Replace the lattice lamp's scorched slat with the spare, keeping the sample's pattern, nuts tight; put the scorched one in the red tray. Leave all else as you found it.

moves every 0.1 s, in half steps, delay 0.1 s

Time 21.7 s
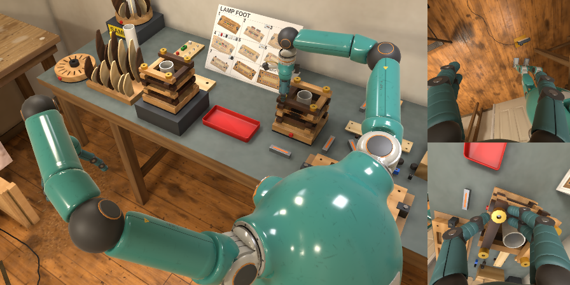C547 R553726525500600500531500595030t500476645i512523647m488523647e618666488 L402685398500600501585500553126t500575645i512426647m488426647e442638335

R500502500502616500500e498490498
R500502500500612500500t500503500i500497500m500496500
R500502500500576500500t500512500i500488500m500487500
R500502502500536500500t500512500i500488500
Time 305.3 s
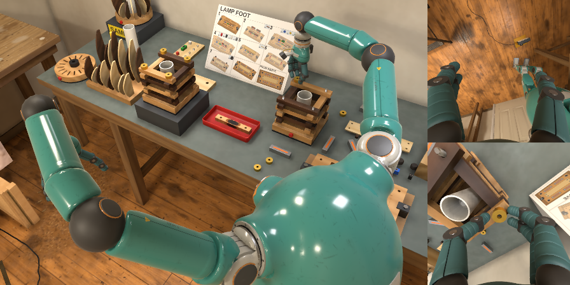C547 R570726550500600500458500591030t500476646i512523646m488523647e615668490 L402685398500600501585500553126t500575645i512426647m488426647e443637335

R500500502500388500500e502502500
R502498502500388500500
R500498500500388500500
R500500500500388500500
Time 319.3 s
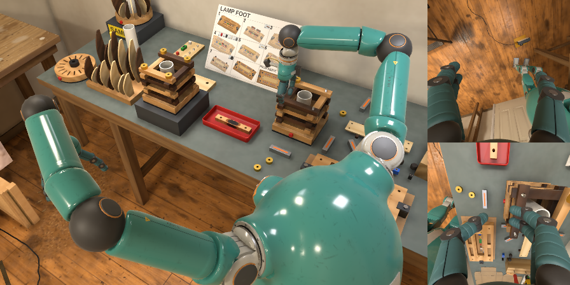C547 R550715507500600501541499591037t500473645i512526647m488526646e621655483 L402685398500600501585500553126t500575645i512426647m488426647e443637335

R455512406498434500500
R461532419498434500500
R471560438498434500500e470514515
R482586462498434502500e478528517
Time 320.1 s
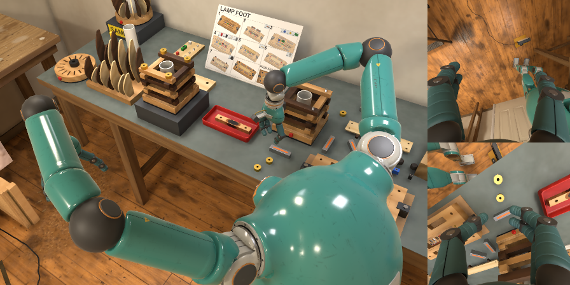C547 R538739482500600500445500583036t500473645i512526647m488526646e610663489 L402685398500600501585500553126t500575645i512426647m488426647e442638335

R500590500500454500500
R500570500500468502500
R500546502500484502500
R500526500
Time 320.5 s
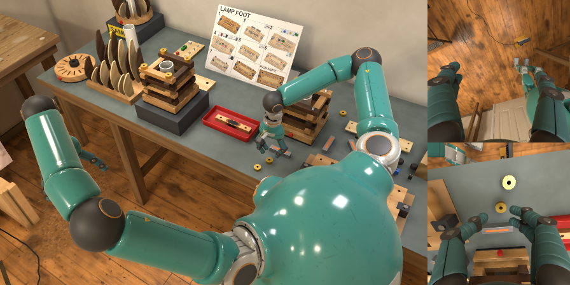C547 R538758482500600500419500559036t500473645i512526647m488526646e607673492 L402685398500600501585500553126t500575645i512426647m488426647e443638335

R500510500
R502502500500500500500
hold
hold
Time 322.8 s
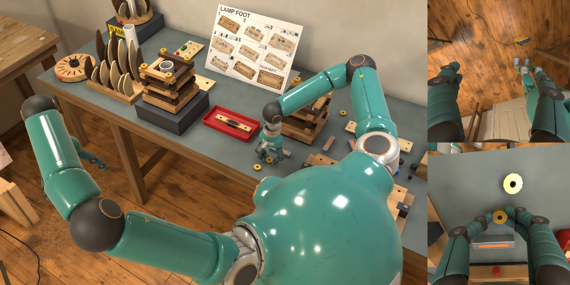C547 R538769483500600500418500557018t500482646i512517647m488518647e605679494 L402685398500600501585500553126t500575645i512426647m488426647e443637335

Rt500517492i500488495
Rt500517492i500487495m500485494
Rt500517493
R500500500
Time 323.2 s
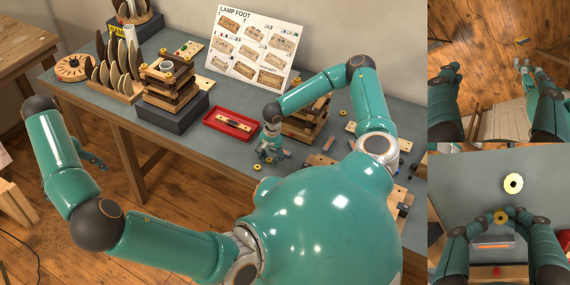C547 R538769483500600500418500557016t500484644i512516646m488517646e605680494 L402685398500600501585500553126t500575645i512426647m488426647e443638335

hold
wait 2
R500484500e500484498
R500464500500498500500
R498440502500492500500
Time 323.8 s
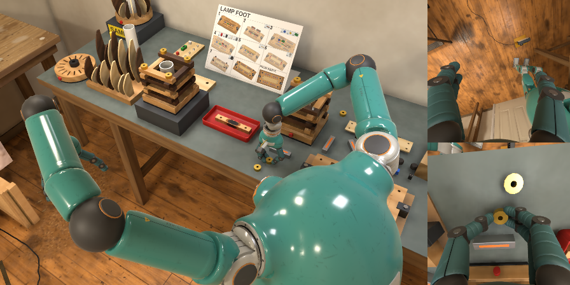C547 R538768482500600500418500557016t500484645i512516646m488517646e605678493 L402685398500600501585500553126t500575645i512426647m488426647e443638335

R500424500500480500500
R500416500500452500500
R500414500500424500500
R498414502500406500500e514462488
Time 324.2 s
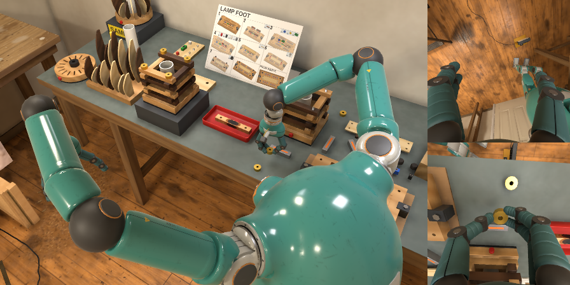C547 R538753483500600500408500540015t500484645i512516646m488517646e609671492 L402685398500600501585500553126t500575645i512426647m488426647e443638335

R498416502498396500500e512464487
R502416502498394500500
R506416503500392500500
R521424513500390500500
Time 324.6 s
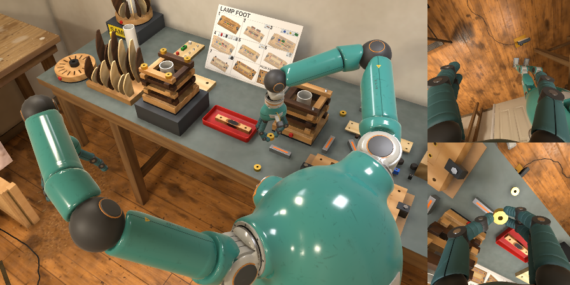C547 R538734483500600500405500468015t500484645i512516646m488517646e612664489 L402685398500600501585500553126t500575645i512426647m488426647e443637335

R536434522498392500500e540484485
R554454533498392500500
R566472538500392500500
R570488541500392500500
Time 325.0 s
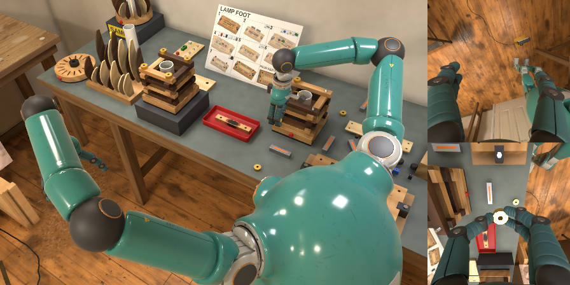C547 R546720487500600500458500409015t500484645i512516646m488517646e621661486 L402685398500600501585500553126t500575645i512426647m488426647e443638335

R570496541500394500500
R569502543500396500500e557510475
R569502543500398500500e554506472
R570504541500406500500e550506472
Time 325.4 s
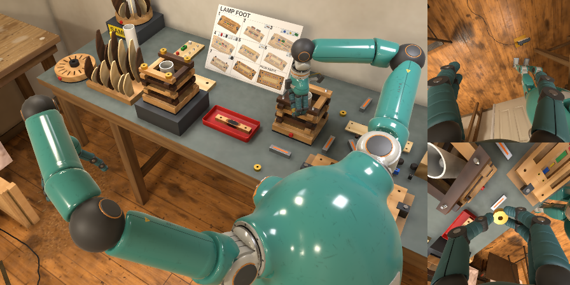C547 R561718496500600500534500406015t500484645i512516646m488517646e634664481 L402685398500600501585500553126t500575645i512426647m488426647e443638335

R566508536500418500500e543508475
R547512528500446500500e528506481
R524518515500474500500
R507514505
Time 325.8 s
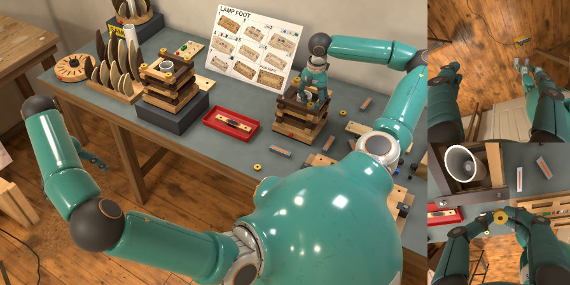C547 R574720504500600500580500439015t500484645i512516646m488517646e643666476 L402685398500600501585500553126t500575645i512426647m488426647e442638335

hold
hold
hold
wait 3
R507504513
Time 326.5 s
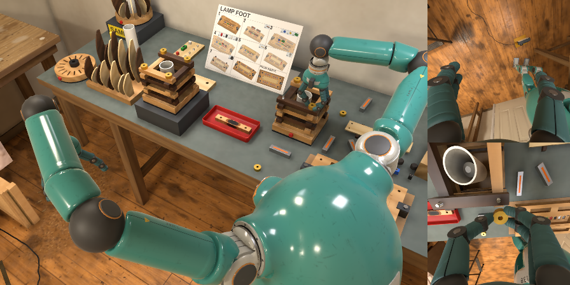C547 R575722505500600500582500442015t500484645i512516646m488517646e644666475 L402685398500600501585500553126t500575645i512426647m488426647e442638335

R513510524
R515512522
R510510515
R505510509
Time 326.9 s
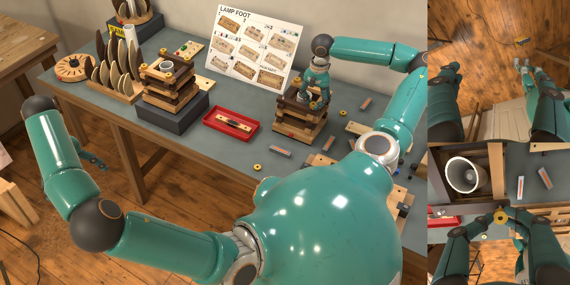C547 R577724508500600500582500442015t500484645i512516646m488517646e644667475 L402685398500600501585500553126t500575645i512426647m488426647e442638335

R502512502
R500512500
R500512500500502500500
R500508500500518500500m500484494
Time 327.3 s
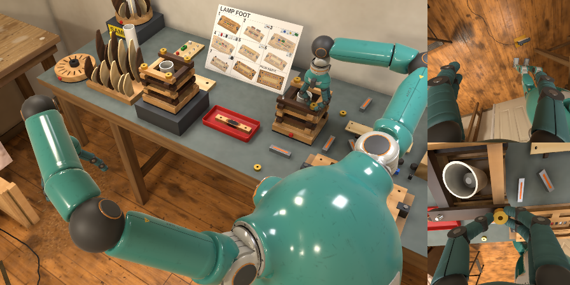C547 R578726509500600500582500442015t500484645i512516646m488517646e645667476 L402685398500600501585500553126t500575645i512426647m488426647e442638335

R500504500500542500500
R500504500500574498500
R502504500500602498500
R502504500500616500500
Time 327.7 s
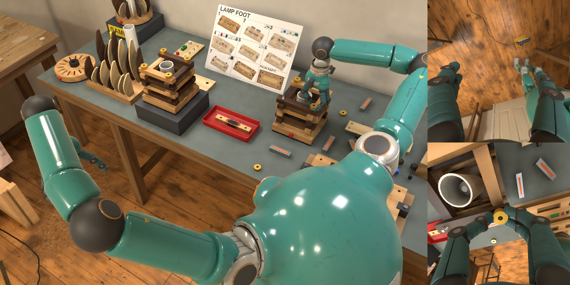C547 R578727509500600500561500421015t500484645i512516646m488517646e645668476 L402685398500600501585500553126t500575645i512426647m488426647e442638335

R502504500502618500500e502494498
R500504500500618498500
R500504500500618498500
R500504500500616500500
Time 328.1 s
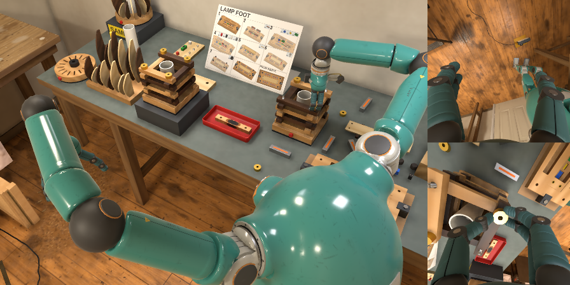C547 R579727509500600500479500402015t500484645i512516646m488517646e645667475 L402685398500600501585500553126t500575645i512426647m488426647e443637335

R500504498502618500500
R500504498502618500500e502494498
R500504500500618500500
R498504500500618500500
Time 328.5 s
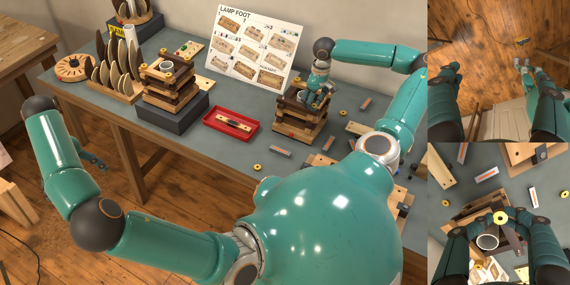C547 R579727509500600501412500452015t500484645i512516646m488517646e645667475 L402685398500600501585500553126t500575645i512426647m488426647e443637335

R498504500500618498500
R498504500500618498500
R498504500500618500500e500494500
R498504500500618500500
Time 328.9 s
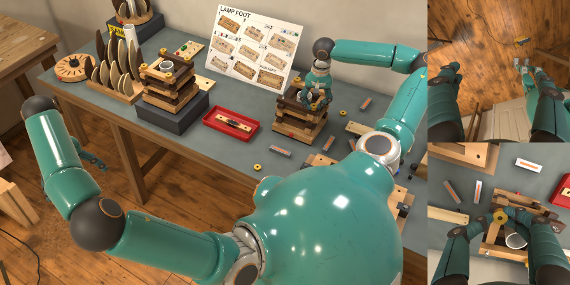C547 R579727509500600500407500537015t500484645i512516646m488516646e645667475 L402685398500600501585500553126t500575645i512426647m488426647e443637336

R498504500500616500500
R498504502500618498500
R498504502500618498500
R498504502502618500500
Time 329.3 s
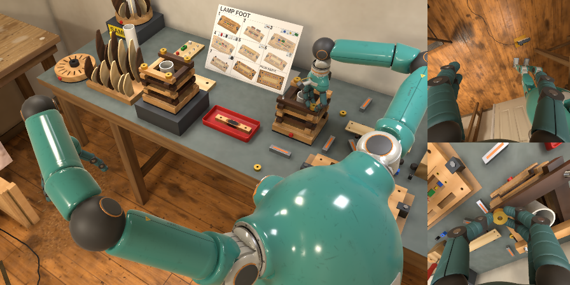C547 R579727508500600500468500595015t500484645i512516645m488516646e645666475 L402685398500600501585500553126t500575645i512426647m488426647e443637336

R500504502502616500500i500489496e498492498 Le500502500
R500504502500616500500
R500504502500618500500
R500504502500618498500
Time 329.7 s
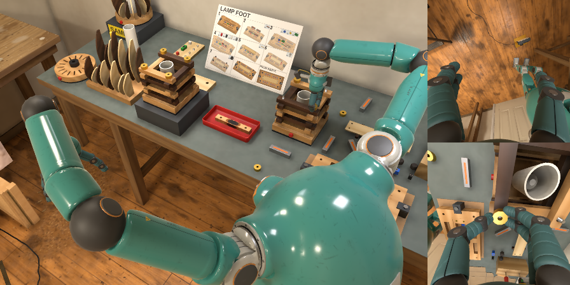C547 R578727508500600500552500586015t500484645i512516645m488516646e645665475 L402685398500600501585500553126t500575645i512426647m488426647e443637336

R500504502500618498500
R500504502500616500500
R500504502500608500500
R500504502500570500500
